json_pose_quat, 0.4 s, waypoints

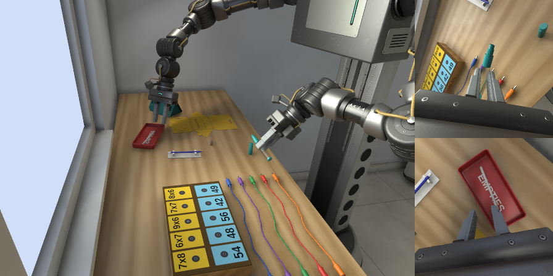R 620 -317 817, 29 23 -93, 61 -79 0, 30. L 413 84 863, 59 -23 -77, -80 -9 -59, 13. Base. Camera 935 706 1323, -41 -78 -48, -89 45 3
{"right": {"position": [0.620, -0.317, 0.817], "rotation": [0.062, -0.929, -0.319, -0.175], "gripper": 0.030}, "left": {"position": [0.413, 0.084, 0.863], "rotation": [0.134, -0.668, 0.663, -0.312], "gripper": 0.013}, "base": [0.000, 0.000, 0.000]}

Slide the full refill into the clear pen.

{"right": {"position": [0.598, -0.232, 0.821], "rotation": [0.014, -0.979, -0.106, -0.176]}, "left": {"position": [0.414, 0.084, 0.863], "gripper": 0.000}}
